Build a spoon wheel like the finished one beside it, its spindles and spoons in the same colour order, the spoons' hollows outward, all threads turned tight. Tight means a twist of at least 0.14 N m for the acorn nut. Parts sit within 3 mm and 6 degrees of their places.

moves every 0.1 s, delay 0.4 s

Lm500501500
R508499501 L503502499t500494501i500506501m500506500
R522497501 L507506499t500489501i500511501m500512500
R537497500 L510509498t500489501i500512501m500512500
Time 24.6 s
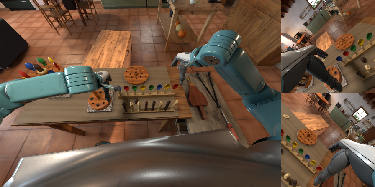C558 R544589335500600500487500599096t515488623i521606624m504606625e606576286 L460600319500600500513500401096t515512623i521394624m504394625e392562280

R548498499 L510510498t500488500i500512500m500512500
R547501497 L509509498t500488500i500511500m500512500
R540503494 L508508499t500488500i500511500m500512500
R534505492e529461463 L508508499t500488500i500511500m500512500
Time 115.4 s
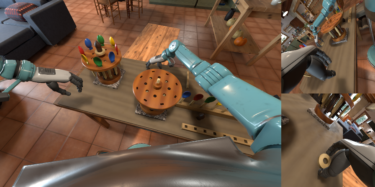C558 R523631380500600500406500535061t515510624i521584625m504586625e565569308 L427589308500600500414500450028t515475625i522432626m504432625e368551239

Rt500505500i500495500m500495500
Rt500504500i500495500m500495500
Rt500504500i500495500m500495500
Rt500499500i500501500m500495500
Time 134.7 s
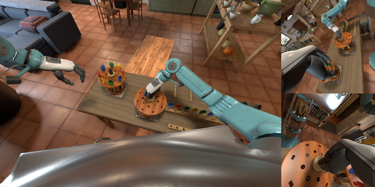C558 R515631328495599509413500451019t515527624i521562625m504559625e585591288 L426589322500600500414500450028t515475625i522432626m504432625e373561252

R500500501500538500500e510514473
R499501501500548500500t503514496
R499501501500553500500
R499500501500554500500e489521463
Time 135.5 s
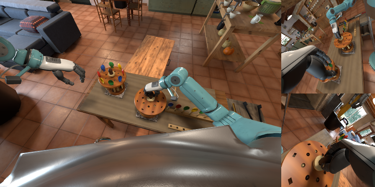C558 R515631329504600509404501528019t515527624i521563625m504559625e588598274 L426589322500600500414500450028t515475625i522432626m504432625e373561252

R500500501500554500500e469504505
R500500502500551499500e471500513
R499500501501533499500
Ri500491497m500498499
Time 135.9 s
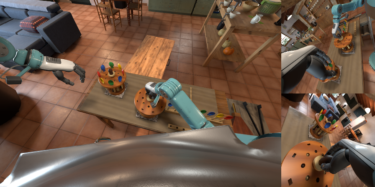C558 R516631329509600504453500588019t515527624i521562625m504559625e575608260 L426589322500600500414500450028t515475625i522432626m504432625e373561252

hold
hold
R498499499499496500500t501508499i499495499m500499500
R497499498500491500500t499500500i499500500m500499500e511499503
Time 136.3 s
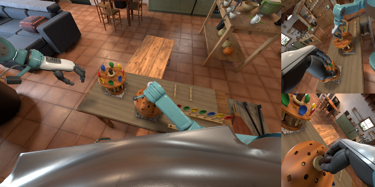C558 R516631329510600499509500600019t515526624i521562625m504558625e563609262 L426589322500600500414500450028t515475625i522432626m504432625e373561252

R497499498500484500500t500499500i500501500m500501500e522496507
R498500498500476500500t500498499m500501499
R499500498499463503500t501498499i500501499m500502499
R501501498497451505500t500497500i500502499m500502499
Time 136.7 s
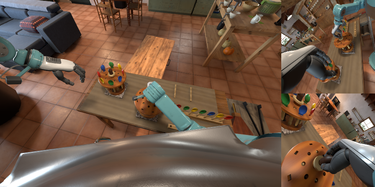C558 R516631329510600499506500600020t515526624i521563626m504559626e563609262 L426589322500600500414500450028t515475625i522432626m504432625e373562252

R502500498496446506500t500496501i500506500m501509500
R503500499495445505500t500499501m501510500
R502499500496445503500m501507500
R502499501498445502500t501502500m500501500
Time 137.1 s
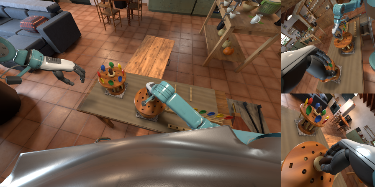C558 R515631328507600503464500593025t515524624i521564625m503563625e575607264 L426589322500600500414500450028t515475625i522432626m504432625e373562252

R502500502499445501500
R502500502499445501500e486484535
R500500501499445501500
R500500500500444500500
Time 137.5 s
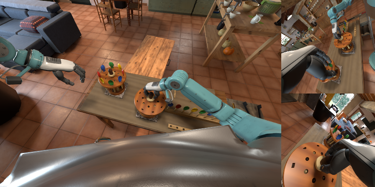C558 R516631328501600500408501539034t515522625i521570625m504572625e593595275 L426589322500600500414500450028t515475625i522432626m504432625e373562252

R500499501500444500500
R500499501500445500500e461480533
R500500501500445500500
R500500501500449500500e464477525
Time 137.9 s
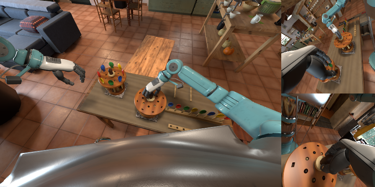C558 R516631328500600500408500461032t515523624i521570625m504571625e589587290 L426589322500600500414500450028t515475625i522432626m504432625e373561252

R500499501500467500500
hold
hold
hold
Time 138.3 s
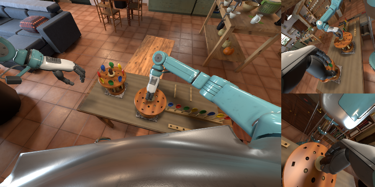C558 R516631328499600499465499407032t515523624i521570625m504571625e574579304 L426589322500600500414500450028t515475625i522432626m504432625e373561252

Rt500503500i500497500m500497500
R499501500t500505500i500495500m500495500
Rt500505500i500495500m500495500
Rt500505500i500495500m500495500
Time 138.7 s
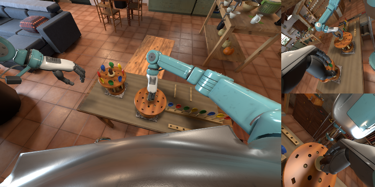C558 R516631329500600499483499401032t515523624i521570625m504571625e568575308 L426589322500600500414500450028t515475625i522432626m504432625e373561252

Rt500504500i500499500m500495500
Rt500502499i500497499m500499499
Rt500508498i499494498m500498499
Rt501513496i499491497m500497498
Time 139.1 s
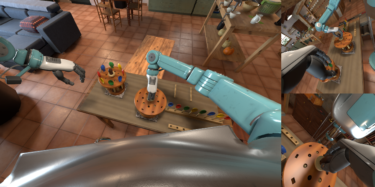C558 R516631329500600499483499401023t515528624i521566626m504566625e568575307 L426589322500600500414500450028t515475625i522432626m504432625e373561252

R500500500500503500500t501514496i499491497m500496498
R500500500500520500500t501514496i500490497m500495498
R500500499500540500500
R500500499500550500500t501509498i500493499m500497500e541511481
R499500499500552500500
R499500500500552500500t501510498m501496499
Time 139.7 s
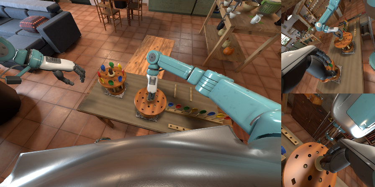C558 R516631329500600500478500402020t515529624i521565625m504565625e568575307 L426589322500600500414500450028t515475625i522432626m504432625e373561252

R499500500500552500500t501511497i499493498m501495498
R499500501500552500500t501513496i499492497
R499501501500552501500
R499501501500552501500t501513496
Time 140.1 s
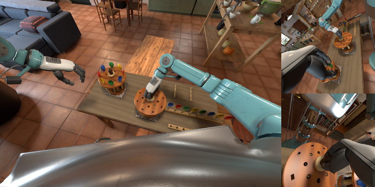C558 R516631328500600500420500441020t515529624i522563626m504565626e583580300 L426589322500600500414500450028t515475625i522432626m504432625e373562252

R499500501500552500500
R499500501500552500500e495524473
R499500502500552500500
R499500502501552500500
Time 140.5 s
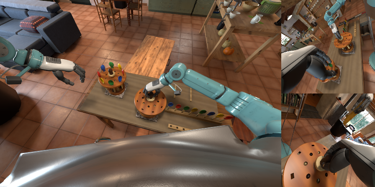C558 R516631328500600500401500512019t515530624i522563625m504565625e597584288 L426589322500600500414500450028t515475625i522432626m504432625e373562252

R499500502501552500500
R500500503501553500500
R500500503500553500500
R501500503500552499500
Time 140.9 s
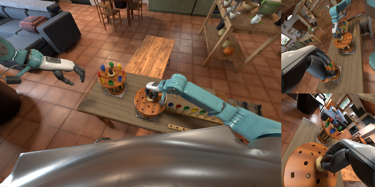C558 R515631328500600499435501576019t515530624i522563625m504565625e596593277 L426589322500600500414500450028t515475625i522432626m504432625e373561252

R501500502500548499500
R501500501501531499500
Rt502509498i499496499m500496499
hold
